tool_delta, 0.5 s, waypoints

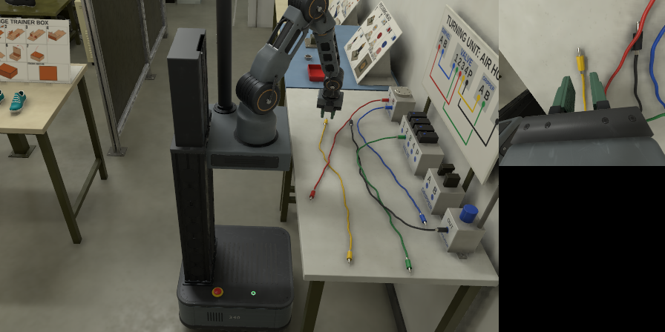R 340 925 1476, 6 96 27, 98 0 -19, 28. Base. Camera 1843, 2 63 77, 100 -3 0

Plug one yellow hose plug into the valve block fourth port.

R501499551499506505500 B500500500
